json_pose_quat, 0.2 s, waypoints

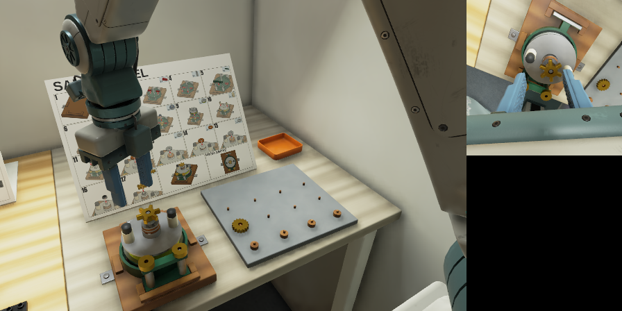R 490 195 949, 0 -1 -100, 50 -87 0, 47. Base. Camera 53 256 1268, 74 -41 -53, -49 -87 -1
{"arm": {"position": [0.490, 0.195, 0.949], "rotation": [0.003, 0.967, 0.256, -0.001], "gripper": 0.047}, "base": [0.000, 0.000, 0.000]}

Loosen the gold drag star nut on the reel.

{"arm": {"position": [0.483, 0.182, 0.914]}, "base": [0.001, 0.000, 0.001]}
